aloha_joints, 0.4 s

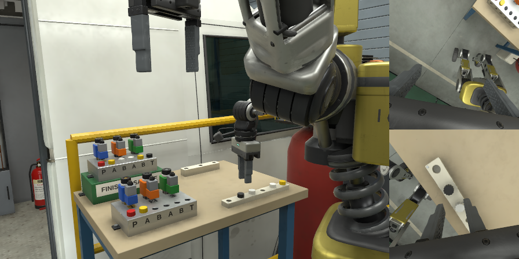R joints 80 63 -101 132 -107 79 23, 310 -216 77, 0 0 -100, 75 -66 0, 34. L joints 16 129 28 126 -33 97 -136, 225 257 412, 0 0 -100, 0 -100 0, 110. Torso joints 444. Base. Camera -66 637 391, 54 -82 -17, -84 -55 -2
[0.276, 2.249, 0.481, 2.201, -0.571, 1.689, -2.367, 1.00, 1.399, 1.091, -1.760, 2.304, -1.866, 1.372, 0.396, 0.31, 0.444, 0.000, 0.000, 0.000]

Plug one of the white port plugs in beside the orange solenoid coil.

[0.276, 2.250, 0.482, 2.202, -0.572, 1.688, -2.367, 1.00, 1.363, 1.198, -1.790, 2.329, -1.920, 1.327, 0.294, 0.31, 0.444, 0.000, 0.000, 0.000]
